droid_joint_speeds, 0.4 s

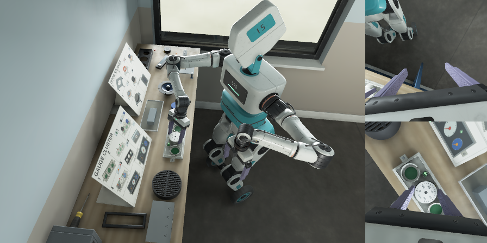R joints 88 22 -93 99 -103 81 63, 475 -36 35, 18 5 -98, 27 -96 0, 78. L joints 138 76 -125 127 106 -94 48, 335 330 151, 0 0 -100, 0 100 0, 128. Torso joints 350. Base. Camera 881 798 1225, -31 -58 -75, -89 45 3

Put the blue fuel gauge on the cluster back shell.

[0.19, 0.36, 0.19, 0.29, 0.36, 0.18, -0.74, 0.41, 0.00, 0.00, 0.00, 0.00, 0.00, 0.00, 0.00, 0.00, 0.000, 0.000, 0.000, 0.000]
